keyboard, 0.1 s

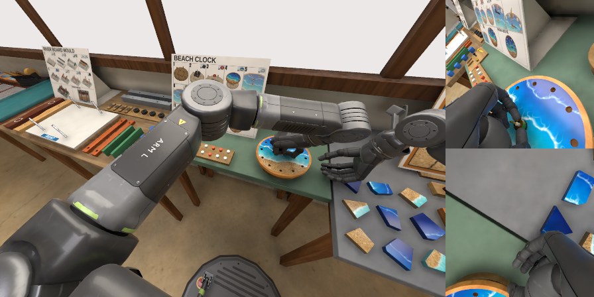R 304 422 286, -75 55 36, 50 83 -24, 21, tips 15 29 124, 21 65 126, 4 65 126, -12 65 122, -27 67 109. L 181 423 330, 0 100 0, 79 0 -61, 4, tips 18 -33 106, 18 -59 107, 7 -44 66, -10 -42 59, -22 -41 53. Base. Camera 1252, -5 75 65, 100 7 0

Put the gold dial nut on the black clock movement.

L> w1 e11 x4 middle 0 1 -1 little 0 0 -1
